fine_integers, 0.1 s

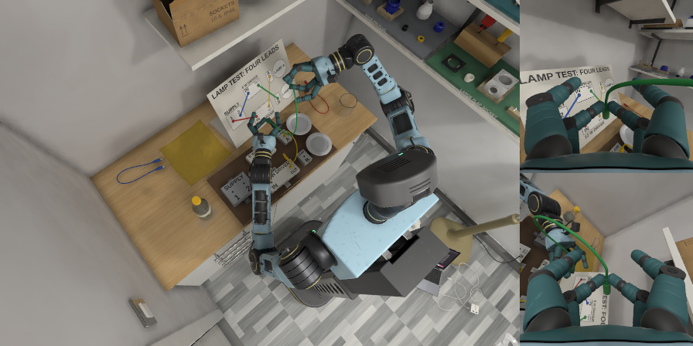R 492 -95 480, 31 87 -38, 60 13 79, 66, tips 19 -41 131, 19 41 131, -19 9 127, -19 -9 127. L 541 -36 295, 72 -69 5, -69 -71 14, 67, tips 19 41 131, 19 -42 131, -19 -9 127, -19 9 126. Base. Camera 104 354 1260, 27 -23 -94, -63 -77 0
49202,-9509,48024,-10835,-22746,-16855,6617,1857,-4126,13105,1857,4111,13129,-1857,861,12708,-1857,-876,12677,54070,-3551,29509,17241,-5590,17196,6680,1858,4135,13133,1857,-4164,13089,-1857,-886,12667,-1857,859,12642,0,0,0

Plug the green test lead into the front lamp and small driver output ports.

47563,-11745,42628,-11197,-20398,-16573,6658,1857,-4095,13103,1857,4104,13128,-1857,-463,11953,-1857,435,11939,55706,-2803,26895,17339,-7103,17433,6657,1858,4167,13066,1857,-4172,13082,-1857,511,11963,-1857,-434,11907,4,15,3
